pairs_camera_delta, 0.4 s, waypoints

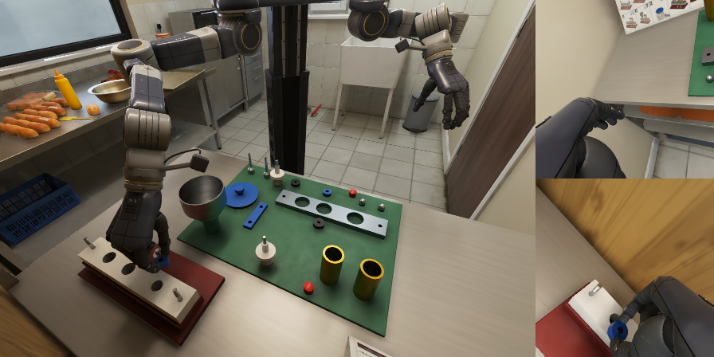R -203 151 452, 6 78 62, -22 62 -76, 9, tips 15 29 124, 16 62 125, 7 45 63, -10 42 56, -22 42 51. L 456 -174 670, 6 78 63, -26 -60 76, 96, tips 15 12 123, 21 -106 124, 4 -106 125, -13 -107 122, -28 -104 102. Base. Camera 1321, -6 -78 -63

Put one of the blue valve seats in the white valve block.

R: position x=-77 y=+7 z=+16 rotation rx=-1.4 ry=-11.1 rz=-8.7 grip=-9 thumb thumb_x=+1 thumb_y=+12 thumb_z=-3 index index_x=+1 index_y=-11 index_z=-3 middle middle_x=+0 middle_y=+0 middle_z=+0 ring ring_x=+0 ring_y=+0 ring_z=+0 little little_x=+0 little_y=+0 little_z=+0 | L: position x=+0 y=+0 z=+1 | base forward=+0 left=+0 turn_left=+0.0
